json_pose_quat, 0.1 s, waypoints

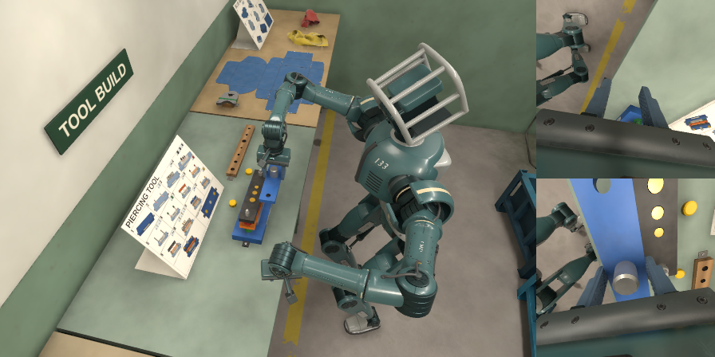R 436 -92 169, -1 0 -100, 94 -34 -1, 56. L 470 296 142, -2 -26 -97, 100 -8 0, 42. Base. Camera 553 790 1122, -7 -67 -74, -99 12 -2
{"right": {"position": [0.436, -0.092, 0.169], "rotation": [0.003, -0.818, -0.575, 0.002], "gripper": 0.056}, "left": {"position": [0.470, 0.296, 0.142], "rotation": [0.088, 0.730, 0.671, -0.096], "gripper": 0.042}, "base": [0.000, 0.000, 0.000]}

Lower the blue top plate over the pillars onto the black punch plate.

{"right": {"position": [0.501, -0.059, 0.189], "rotation": [-0.001, -0.818, -0.575, -0.003], "gripper": 0.046}, "left": {"position": [0.468, 0.296, 0.143], "rotation": [0.091, 0.730, 0.671, -0.097]}}
